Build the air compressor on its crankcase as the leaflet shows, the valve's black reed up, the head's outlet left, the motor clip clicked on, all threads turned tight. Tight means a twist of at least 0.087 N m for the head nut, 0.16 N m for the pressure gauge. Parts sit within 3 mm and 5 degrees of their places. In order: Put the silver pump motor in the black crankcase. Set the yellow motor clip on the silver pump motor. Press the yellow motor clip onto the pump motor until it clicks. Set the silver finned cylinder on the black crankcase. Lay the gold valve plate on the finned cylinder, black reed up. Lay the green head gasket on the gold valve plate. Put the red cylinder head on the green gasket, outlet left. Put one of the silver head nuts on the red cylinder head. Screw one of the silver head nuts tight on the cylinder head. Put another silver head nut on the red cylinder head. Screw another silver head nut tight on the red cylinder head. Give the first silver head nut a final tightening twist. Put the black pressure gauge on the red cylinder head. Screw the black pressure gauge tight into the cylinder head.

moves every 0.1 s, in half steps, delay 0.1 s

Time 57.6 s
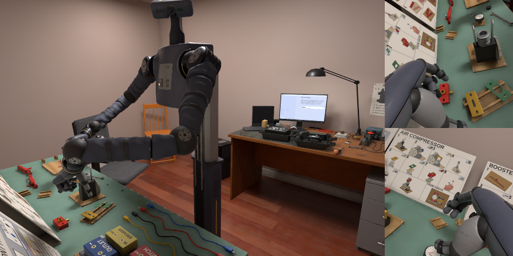C514 R351601529505581442448452429046t515516624i524577626m507577626r490540566l479539560e401538632 L399603439512596524589500455053t515499624i515407625m506456574r490460567l479461559e491555431

L485536507492512504500
L492520504496508502500
hold
L500500500499500502500
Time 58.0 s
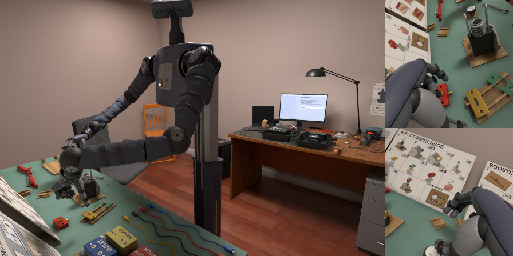C514 R351601529505581442448452429046t515516624i524577626m507577626r490540566l479539560e401538632 L396610440512598518585500447053t515499624i515407625m506456574r490460567l479461559e486556434

hold
hold
L504510505
L506524512
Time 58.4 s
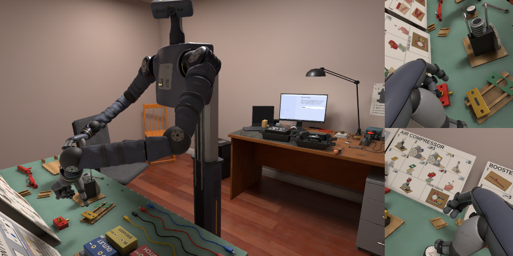C514 R351601529505581442448452429046t515516624i524577626m507577626r490540566l479539560e401538632 L396610440511598517585500447053t515499624i515407625m506456574r490460567l479461559e486556434

L512538518
L515548523500498500500
L514548522
L510542517
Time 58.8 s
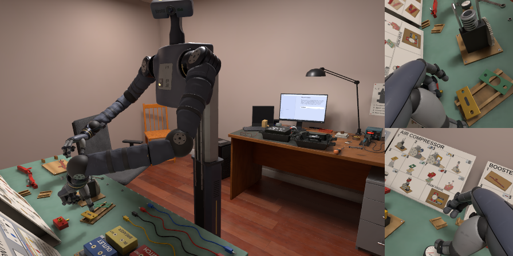C514 R351601529505581442448452429046t515516624i524577626m507577626r490540566l479539560e401538632 L399619445511598518585500448053t515499624i515407625m506456574r490460567l479461559e488559437

L507536510
L505532506
L504526505
L502522504
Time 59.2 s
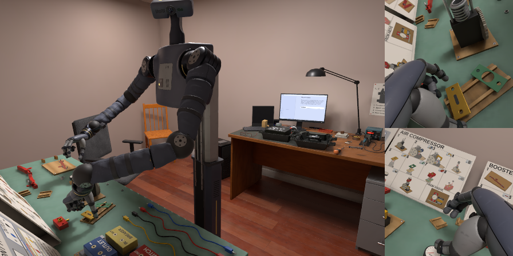C514 R351601529505581442448452429046t515516624i524577626m507577626r490540566l479539560e401538632 L400626447511598518585500448053t515499624i515407625m506456574r490460567l479461559e488561440

L503514502
hold
L500500500
hold
hold
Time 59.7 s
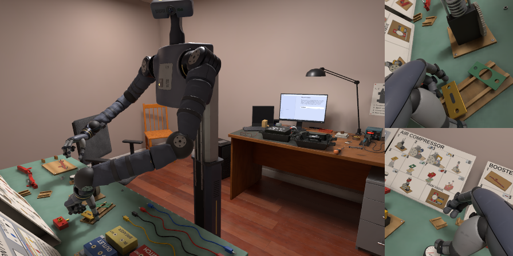C514 R351601529505581442448452429046t515516624i524577626m507577626r490540566l479539560e401538632 L400629447511598518585500448053t515499624i515407625m506456574r490460567l479461559e488562441

hold
Lt500495500i500506500
hold
Lt500495500i500505500
Lt500495500i500505500
Li500506500
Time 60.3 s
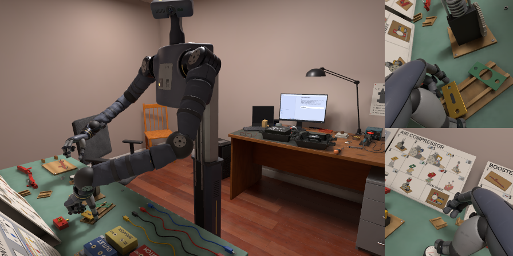C514 R351601529505581442448452429046t515516624i524577626m507577626r490540566l479539560e401538632 L400629447511598518585500448046t515495624i515412625m506456574r490460567l479461559e488562441

Lt500496500i500505500
Lt500496500i500505500
Lt500498500i500503500r500500499
Lt500494500i500507500m500500498r500500498l500500499
Lt500490499i500511499m500500497r500500497l500500497
Lt501489499i501511499m500500497r500500497
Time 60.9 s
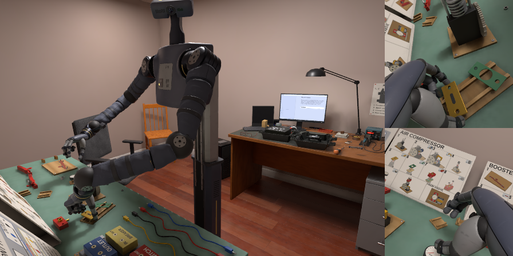C514 R351601529505581442448452429046t515516624i524577626m507577626r490540566l479539560e401538632 L400629447511598518585500448039t515491624i515418625m506456573r490460565l479461559e488562441

Lt501487499i501513499m500500497r500500497l501499497
Lm500500497r500500497
Lm500500497r500500497l501499498
Lm500500497r500500497l500500498
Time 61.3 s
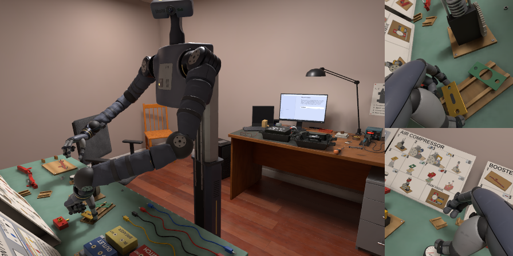C514 R351601529505581442448452429046t515516624i524577626m507577626r490540566l479539560e401538632 L400629447511598518585500448038t515491624i515419625m506456569r490460561l479460555e488562441

L500494500
L500484500t500487499m500500497r500499497l500500498
L500474500500498500500
L502466501m500500497l500499498
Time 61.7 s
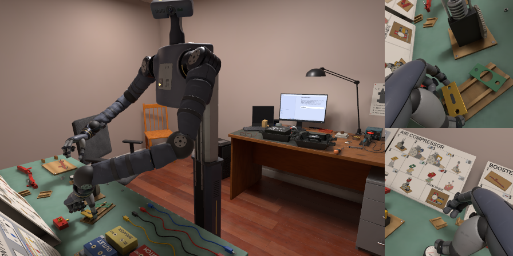C514 R351601529505581442448452429046t515516624i524577626m507577626r490540566l479539560e401538632 L400627447511598518585500448038t515491624i515419625m506456566r490460559l479460553e488561441

L498458506500492500500
L496452509500484500500m500499498r499499499l500499499
L493444517502476501500
L490434525502468501500
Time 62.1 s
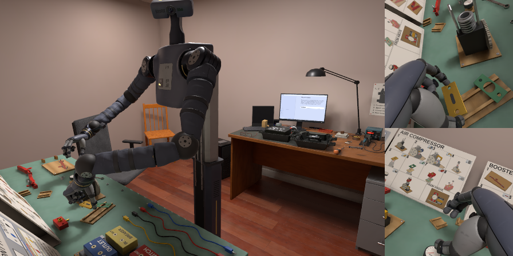C514 R351601529505581442448452429046t515516624i524577626m507577626r490540566l479539560e401538632 L400619448510598518589500454038t515490624i515418625m506456563r490459557l478459551e492561439

L486428537500458500500r500498499
L481422551500448500500
L477428560501440498500
L473438566501434498500
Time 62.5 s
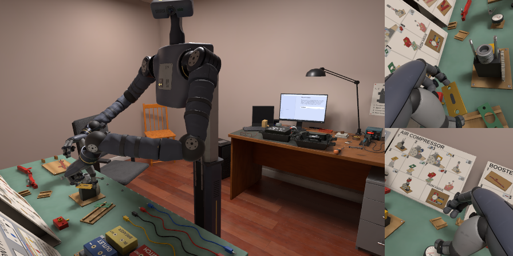C514 R351601529505581442448453429046t515516624i524577626m507577626r490540566l479539560e401538632 L396604456503598520598500482039t515490624i515418625m506455562r490457556l478458551e497563440

L470454570500432500500
L472470571500432500500e465530581
L474484568500434500500e459514557
L476492559500438500500e454498531
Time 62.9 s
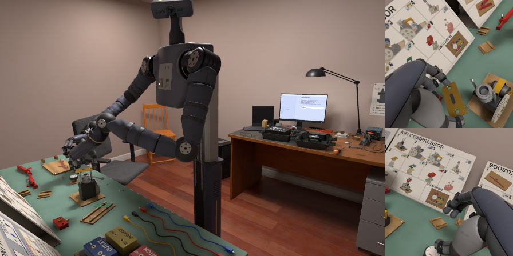C514 R351601529505581442448452429046t515516624i524577626m507577626r490540566l479539560e401538632 L389593472492598520593500537038t515490624i515418625m506455562r490457556l478458551e493570454

L479500547500446500500e453496528
L486506534500456500500e463502542
L491506526500466500500e476504544
L494504518500478500500
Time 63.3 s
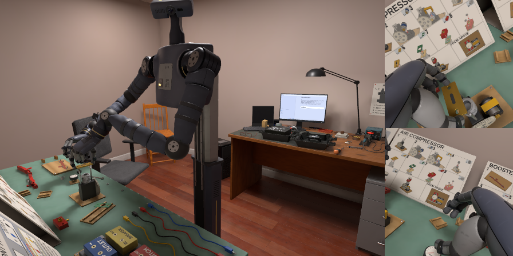C514 R351601529505581442448453429046t515516624i524577626m507577626r490540566l479539560e401538632 L385593481485598516573500568038t515490624i515418625m506455562r490457556l478458551e484570462

L497502510500488500500
hold
L500500500
hold
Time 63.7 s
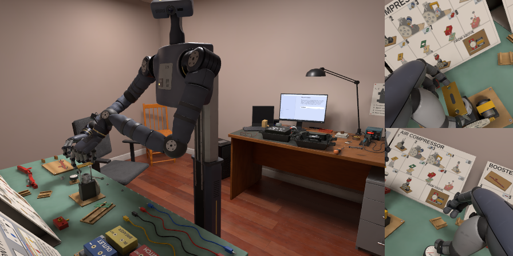C514 R351601529505581442448452429046t515516624i524577626m507577626r490540566l479539560e401538632 L385593483484598514567500574038t515490624i515418625m506455562r490457556l478458551e482571467

hold
L502500501502498501500
L502504501505496503500
L502506501507496505500
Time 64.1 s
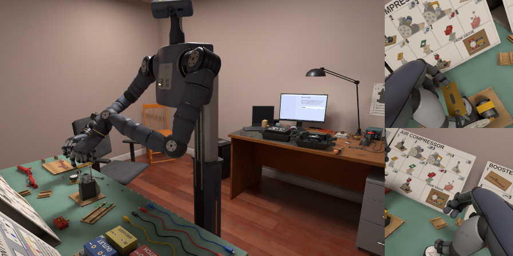C514 R351601529505581442448452429046t515516624i524577626m507577626r490540566l479539560e401538632 L384594483483597515566500575038t515490624i515418625m506455562r490457556l478458551e482571467

L502508501
L500510500502500501500
L500512500
L501510498
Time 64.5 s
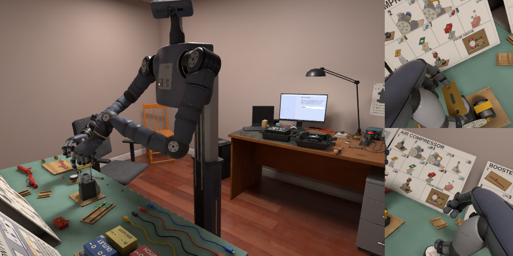C514 R351601529505581442448452429046t515516624i524577626m507577626r490540566l479539560e401538632 L384596484481597517566499576038t515490624i515418625m506455562r490457556l478458551e483571467

L501510498
L500510500
L500510500
L500510500
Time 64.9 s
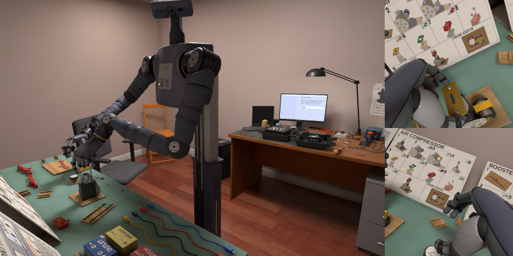C514 R351601529505581442448452429046t515516624i524577626m507577626r490540566l479539560e401538632 L384598483481597517566499575039t515490624i515418625m506455562r490457556l478458551e484572468

L501510498
L501510498
L500510500
L500510500
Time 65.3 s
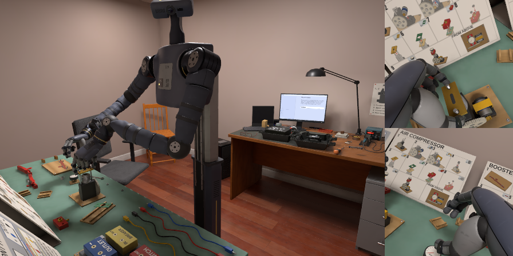C514 R351601529505581442448452429046t515516624i524577626m507577626r490540566l479539560e401538632 L384600483481597517566499575039t515490624i515419625m506455562r490457556l478458551e485572468

L500510500
L501510498
L501510498
L500508500
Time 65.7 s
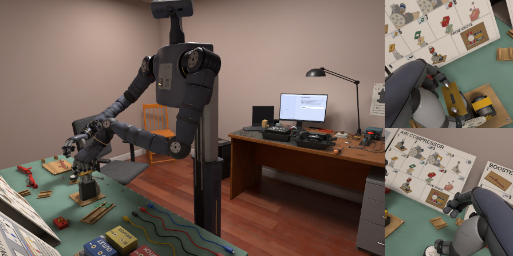C514 R351601529505581442448452429046t515516624i524577626m507577626r490540566l479539560e401538632 L384603483481597517566499576039t515490624i515419625m506455562r490457556l478458551e485572468

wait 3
Lt501494500i501506500
Lt501500500i500501500
Lt500502500i500499500
Lt500503500i500497500
Lt500503500i500496500
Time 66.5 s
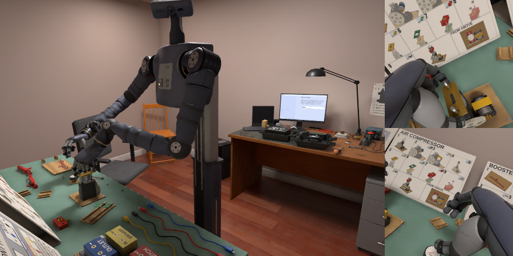C514 R351601529505581442448452429046t515516624i524577626m507577626r490540566l479539560e401538632 L384603483481597517566499576040t515492624i515418625m506455562r490457556l478458551e486572468

Lt500506500i500492500m500501503r500501502l500501501
Lt500504500i500494500m500501507r500503503l501503503
Lm500502507r500501505l501502505
Lm500500506r500501504
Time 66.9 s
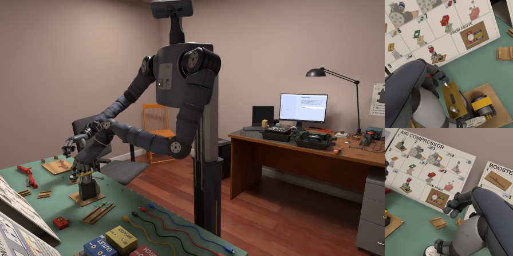C514 R351601529505581442448452429046t515516624i524577626m507577626r490540566l479539560e401538632 L384603483481597517566499575048t515497624i515411626m506456564r490458557l478459551e486572468

Lm500500505l500500502
L502494501r500500502l500500502
L503482500m500500502r500500502
L501468498r500500502
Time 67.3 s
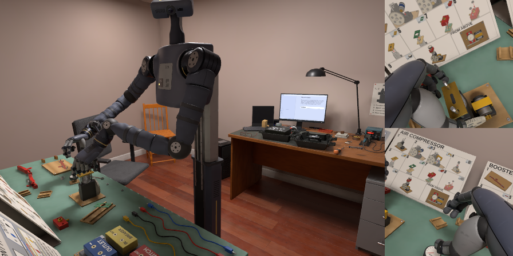C514 R351601529505581442448452429046t515516624i524577626m507577626r490540566l479539560e401538632 L384603484481597517566499576050t515498624i515409626m506457573r490459562l478461556e486572468

L500454500r500500502l500500502
L501444498r500500502e484494491
L507442493r500500502e488492486
L511452491l501500501e494494488
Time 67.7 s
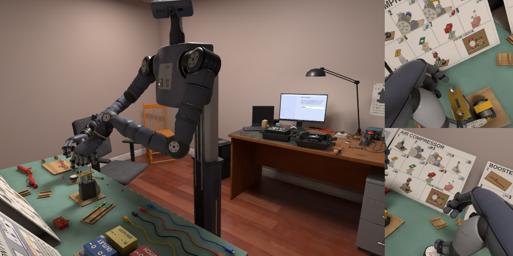C514 R351601529505581442448452429046t515516624i524577626m507577626r490540566l479539560e401538632 L385594483481597517566499576050t515498624i515409626m506457574r490459565l478461559e483572467

L513466489
L509480491
hold
hold
